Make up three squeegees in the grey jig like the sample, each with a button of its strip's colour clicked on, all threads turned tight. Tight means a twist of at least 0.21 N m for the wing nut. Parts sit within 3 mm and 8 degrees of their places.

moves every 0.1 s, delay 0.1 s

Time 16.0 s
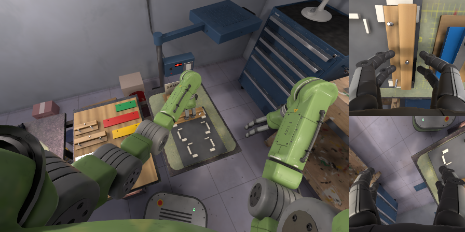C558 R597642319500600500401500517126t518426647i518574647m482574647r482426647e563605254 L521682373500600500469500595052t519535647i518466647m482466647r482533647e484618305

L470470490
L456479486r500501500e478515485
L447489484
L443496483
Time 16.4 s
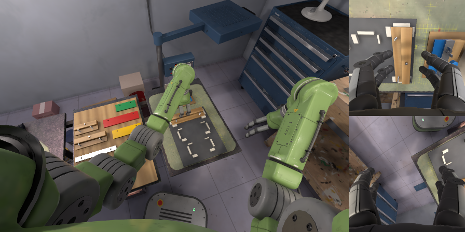C558 R596642319500600500401500517126t518426647i518574647m482574647r482426647e563605255 L510671370501600501469499595057t519537647i518463647m482463647r482536646e477621300

L444496483
L443497482
L444497483
L444498483500501501500
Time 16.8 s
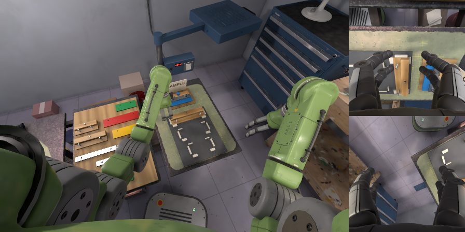C558 R597642319500600500401500517126t518426647i518574647m482574647r482426647e563605255 L487669363501600501469500595057t519537647i518463647m482463647r482537646e467627291

L443498482
L443499482e482501482
L444500483
L444500483
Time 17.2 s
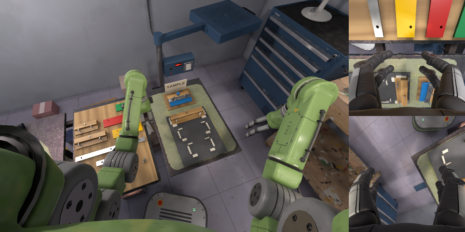C558 R597642319500600500401500517126t518426647i518574647m482574647r482426647e563605255 L464668356501600501470499595057t519537647i518463647m482463647r482537646e458630282

L444501482
L445502483
L445503483
L445505483
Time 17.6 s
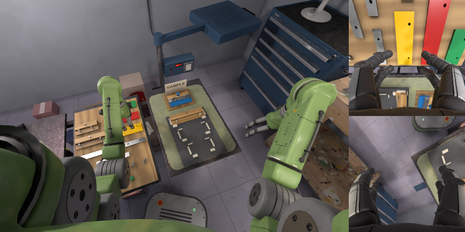C558 R597643319500600500401500517126t518426647i518574647m482574647r482426647e563606255 L441669350501600501470499595057t519537647i518463647m482463647r482537646e453631277

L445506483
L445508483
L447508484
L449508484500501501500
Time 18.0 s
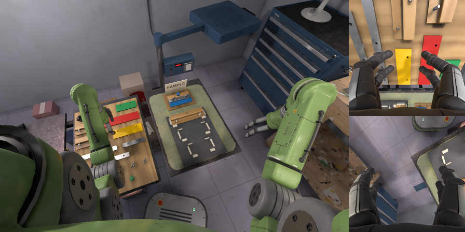C558 R597643319500600500401500517126t518426647i518574647m482574647r482426647e563606255 L418672343501600501470500595057t519537647i518463647m482463647r482537646e447633275

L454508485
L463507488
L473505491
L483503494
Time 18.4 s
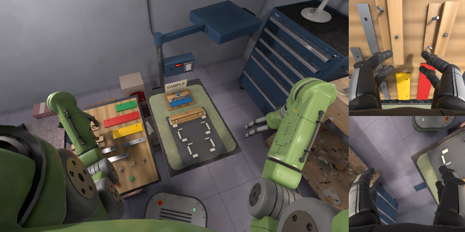C558 R597643319500600500401500517126t518426647i518574647m482574647r482426647e563606255 L399676337501600501471500596057t519537647i518463647m482463647r482537646e441634276

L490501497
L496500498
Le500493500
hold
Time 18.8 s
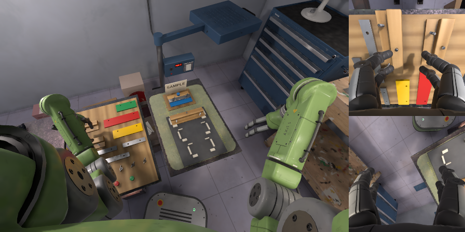C558 R597643319500600500401500517126t518426647i518574647m482574647r482426647e563606255 L394677336500600501471500596057t519537647i518463647m482463647r482537646e439634276

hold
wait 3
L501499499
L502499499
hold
